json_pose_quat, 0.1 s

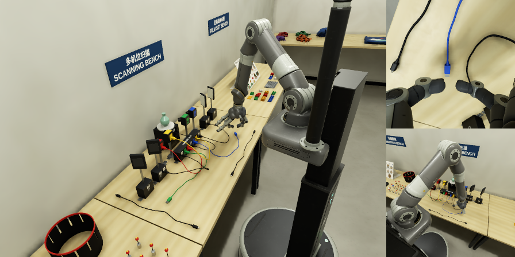R 514 -172 69, 16 -8 -98, 66 75 5, 17, tips 0 -22 158, 30 124 158, 0 19 160, -30 124 157. Base. Camera -273 1027 956, 60 -60 -52, -74 -67 -8
{"arm": {"position": [0.514, -0.172, 0.069], "rotation": [0.089, 0.356, 0.930, -0.010], "gripper": 0.017, "thumb": [0.000, -0.022, 0.158], "index": [0.030, 0.124, 0.158], "middle": [0.000, 0.019, 0.160], "ring": [-0.030, 0.124, 0.157]}, "base": [0.000, 0.000, 0.000]}

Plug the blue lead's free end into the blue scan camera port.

{"arm": {"position": [0.510, -0.173, 0.065], "rotation": [0.086, 0.354, 0.931, -0.011], "thumb": [0.000, -0.021, 0.158], "index": [0.030, 0.125, 0.156], "middle": [0.000, 0.020, 0.160]}}
